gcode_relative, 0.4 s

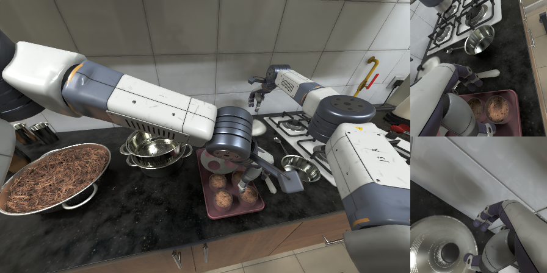R 786 -407 970, -1 0 -100, 100 -3 -1, 48, tips 15 16 124, 24 78 126, 6 79 125, -10 41 66, -21 39 59. L 338 -185 970, 0 1 -100, -43 90 1, 66, tips 15 -7 124, 24 -88 125, 6 -87 125, -10 -40 66, -22 -39 60. Base. Head -10 37. Camera 136 -15 1299, 79 -14 -60, -17 -98 0

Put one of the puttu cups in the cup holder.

T2 G91 G1 X-0.2 Y-1.0 Z-42.3 A-0.4 B0.2 C0.6 S66.4
